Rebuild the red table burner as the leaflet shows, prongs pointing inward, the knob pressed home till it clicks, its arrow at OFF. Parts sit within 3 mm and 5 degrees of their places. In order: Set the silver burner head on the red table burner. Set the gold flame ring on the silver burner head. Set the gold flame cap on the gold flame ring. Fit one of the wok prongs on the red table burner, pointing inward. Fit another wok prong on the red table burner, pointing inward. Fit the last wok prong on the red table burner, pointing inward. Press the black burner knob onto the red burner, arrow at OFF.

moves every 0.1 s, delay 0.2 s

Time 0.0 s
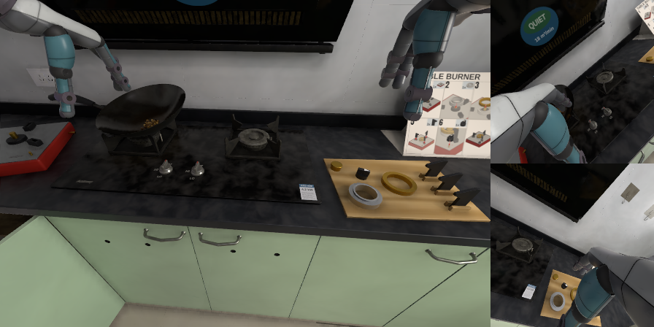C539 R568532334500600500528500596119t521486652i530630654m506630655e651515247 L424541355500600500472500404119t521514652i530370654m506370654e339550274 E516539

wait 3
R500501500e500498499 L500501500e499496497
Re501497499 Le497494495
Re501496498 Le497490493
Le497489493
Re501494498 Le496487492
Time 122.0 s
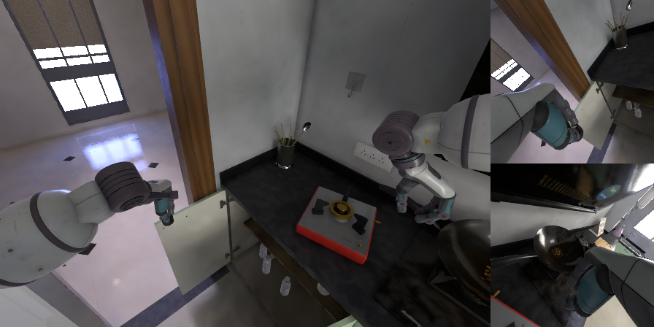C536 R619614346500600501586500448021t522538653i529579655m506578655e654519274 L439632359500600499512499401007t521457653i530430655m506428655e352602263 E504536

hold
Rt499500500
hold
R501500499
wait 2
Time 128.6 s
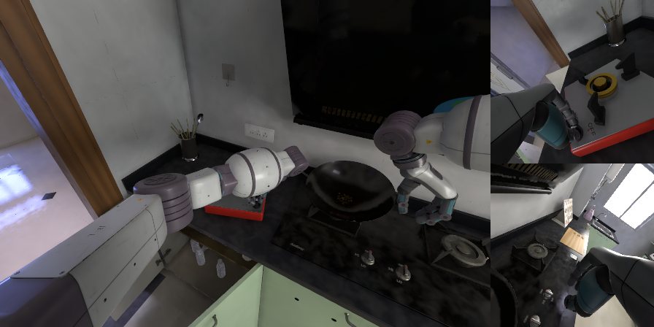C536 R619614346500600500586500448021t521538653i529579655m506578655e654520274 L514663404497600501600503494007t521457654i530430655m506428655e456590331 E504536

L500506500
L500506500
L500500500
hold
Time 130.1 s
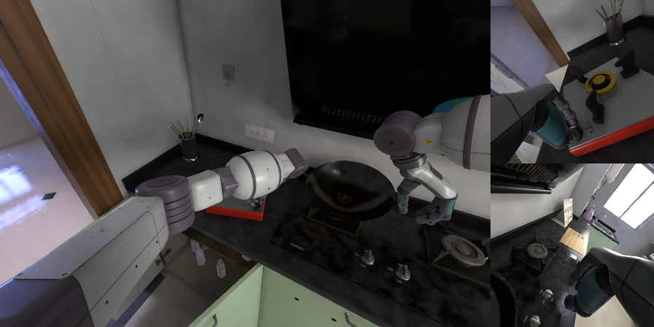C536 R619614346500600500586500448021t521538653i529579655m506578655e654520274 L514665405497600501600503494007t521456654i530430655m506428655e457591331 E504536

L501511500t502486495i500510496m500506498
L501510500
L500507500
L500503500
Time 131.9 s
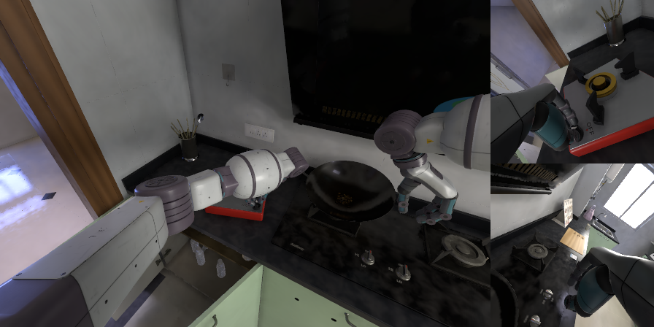C536 R619614346500600500586500448021t521538653i529579655m506578655e654519274 L514661404497600501600503494010t521458653i530428655m505426655e456590331 E504536

L498459487500500499500t500505500i500493500m500495500e479456516
L497455473t501509500i500490499m500492499e471444517
L495459458t501510500i500489500m500491499e469445513
L495465453497499499500t500511500i500490500m500490500e473451509
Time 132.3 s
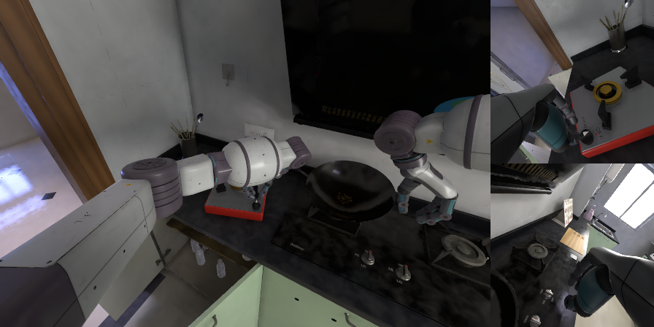C536 R619614346500600500586500448021t521538653i529579655m506578655e654519274 L514646399498600503600502494020t521463653i530422655m505422655e447575336 E504536

L496468458497499499500t500506500i500493500e479458505
L497475469e486469503
L498483479e491480501
L499491490e496490501
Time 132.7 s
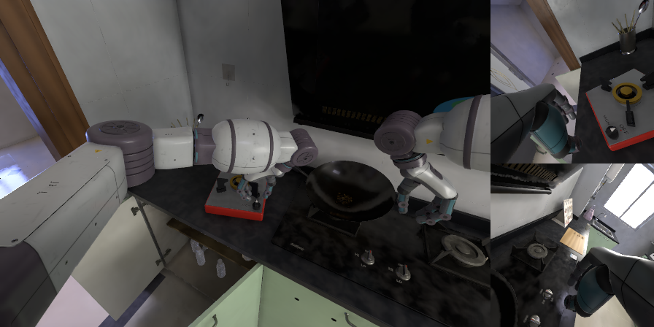C536 R619614346500600500586500448021t521538653i529579655m506578655e654520274 L512633382500600503600501494040t521472653i530412654m505412655e438558339 E504536

Le499496500
hold
hold
hold
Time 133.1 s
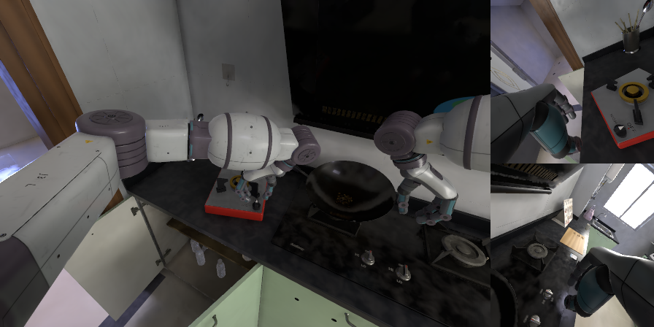C536 R619614346500600500586500448021t521538653i529579655m506578655e654520274 L512631379500600501600501494040t521472653i530412654m505412655e437555338 E504536

hold
L500500499500500499500
hold
L500501500
hold
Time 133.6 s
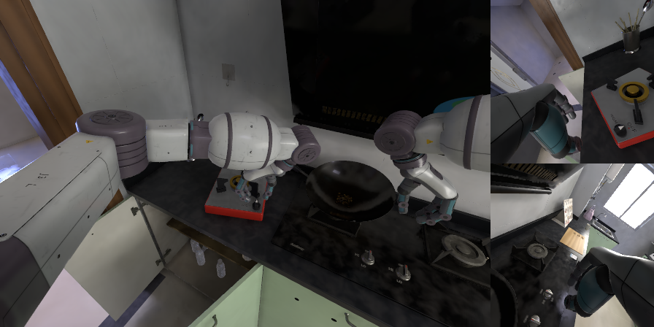C536 R619614346500600500586500448021t521538653i529579655m506578655e654520274 L512631379500600501600500494040t521472653i530412654m505412655e436555338 E504536

hold
hold
hold
hold
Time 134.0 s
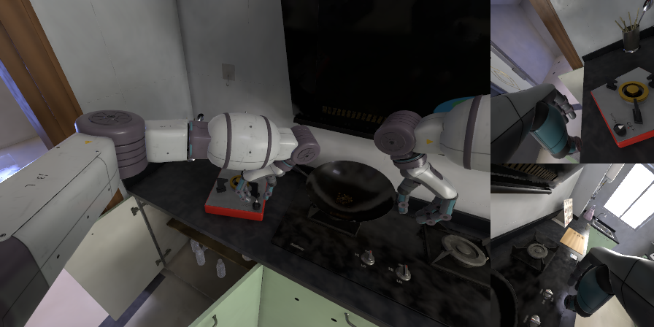C536 R619614346500600500586500448021t521538653i529579655m506578655e654520274 L512631379500600501600500494040t521472653i530412654m505412655e436555338 E504536

hold
hold
hold
hold
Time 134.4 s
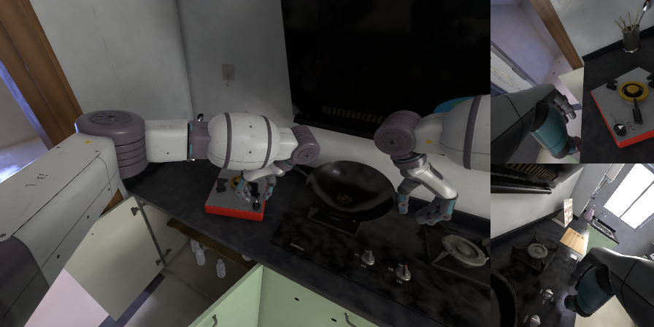C536 R619614346500600500586500448021t521538653i529579655m506578655e654520274 L512631379500600501600500494040t521472653i530412654m505412655e436555338 E504536

hold
hold
hold
hold
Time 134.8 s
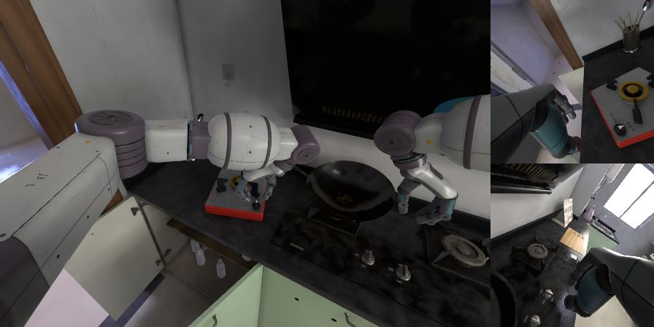C536 R619614346500600500586500448021t521538653i529579655m506578655e654520274 L512631379500600501600500494040t521472653i530412654m505412655e436555338 E504536

done
